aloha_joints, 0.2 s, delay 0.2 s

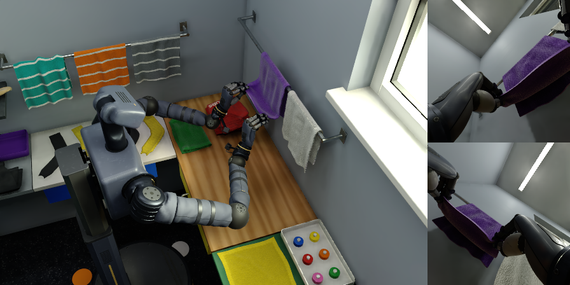R joints 66 22 -89 84 -84 -67 110, 667 8 1162, 96 14 23, -26 27 93, 0, tips 14 40 124, 22 50 126, 5 49 126, -13 47 122, -28 49 109. L joints 53 38 -69 85 -90 -67 132, 694 205 1162, 97 1 24, 24 1 -97, 0, tips 15 -40 125, 21 -53 126, 2 -50 125, -12 -47 122, -28 -49 109. Torso joints 709. Base. Camera -98 -1083 2397, 30 62 -73, 90 -44 -1
[0.928, 0.666, -1.196, 1.482, -1.571, -1.173, 2.305, 0.00, 0.015, -0.040, 0.125, 0.021, -0.053, 0.126, 0.002, -0.050, 0.125, -0.012, -0.047, 0.122, -0.028, -0.049, 0.109, 1.155, 0.377, -1.545, 1.471, -1.459, -1.172, 1.925, 0.00, 0.014, 0.040, 0.124, 0.022, 0.050, 0.126, 0.005, 0.049, 0.126, -0.013, 0.047, 0.122, -0.028, 0.049, 0.109, 0.709, 0.000, 0.000, 0.000]

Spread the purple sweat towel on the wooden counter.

[0.952, 0.884, -1.151, 1.847, -1.304, -1.019, 2.134, 0.00, 0.021, -0.082, 0.101, 0.019, -0.028, 0.114, 0.005, -0.040, 0.119, -0.012, -0.047, 0.122, -0.027, -0.049, 0.109, 1.163, 0.419, -1.446, 1.793, -1.173, -1.172, 1.604, 0.00, 0.021, 0.079, 0.102, 0.018, 0.026, 0.113, 0.005, 0.036, 0.118, -0.013, 0.047, 0.122, -0.028, 0.050, 0.109, 0.709, 0.000, 0.000, 0.000]
